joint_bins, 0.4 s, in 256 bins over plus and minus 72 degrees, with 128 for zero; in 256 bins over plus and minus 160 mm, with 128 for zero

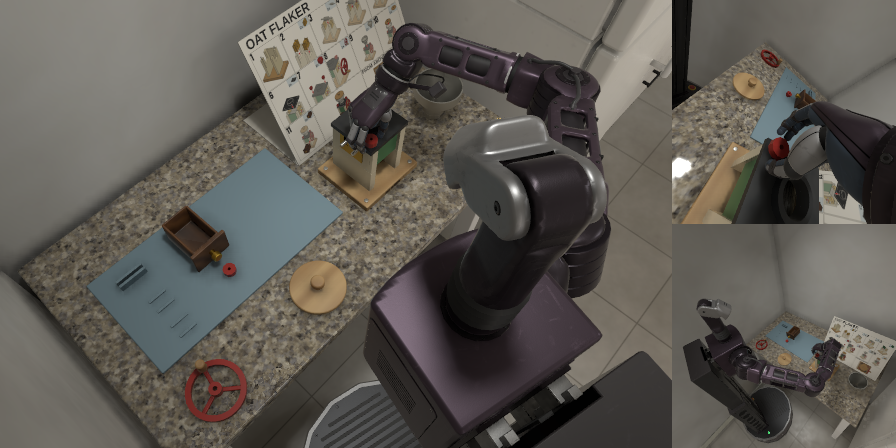R joints 69 52 -75 83 113 -74 -74, 489 -189 176, 0 0 -100, -12 99 0, 36, tips 13 15 104, 20 63 105, 5 64 105, -8 34 55, -18 33 50. Torso joints 794. Base. Camera -40 212 1001, 42 -26 -87, -52 -85 0

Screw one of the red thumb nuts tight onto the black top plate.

128 128 128 128 128 128 128 86 128 132 128 128 124 128 128 124 128 128 128 128 128 128 128 128 128 128 128
